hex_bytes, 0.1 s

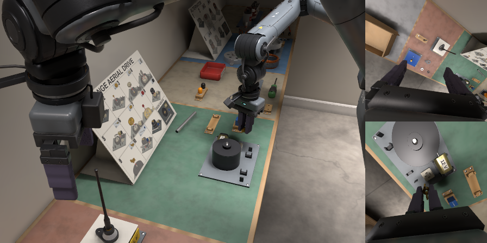R 203 662 924, 0 100 0, -74 0 67, 17. L -158 314 359, -8 99 8, -1 -8 100, 94. Base. Camera 750, -1 57 82, 100 1 0

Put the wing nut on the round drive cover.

91B7F379F8007FF859E37800800800800800800000800800800
